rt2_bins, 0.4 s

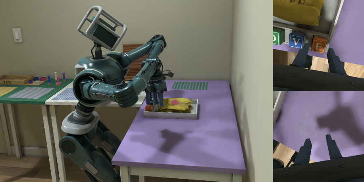R 365 -132 936, 8 9 -99, 70 -71 -1, 35. L 280 80 872, 0 1 -100, -2 -100 -1, 44. Base. Camera 582 -1645 1497, -20 93 -31, 98 20 -5

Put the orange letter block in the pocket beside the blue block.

0 128 128 128 128 128 128 146 131 136 147 128 128 121 131 128 128 128
